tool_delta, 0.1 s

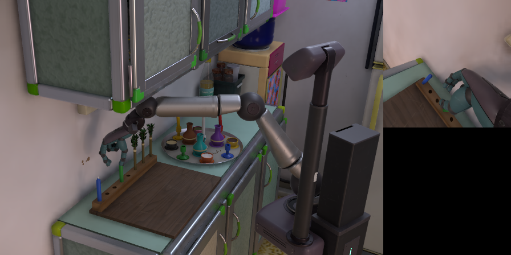R -246 803 1475, 0 100 0, -100 0 8, 27, tips 15 25 125, 24 68 125, 6 68 125, -10 41 66, -21 39 59. Base. Camera 976, 1 41 91, 100 -3 0

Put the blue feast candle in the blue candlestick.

R541532508500500498501t500500500i500500500m500500500r500500500l500500500
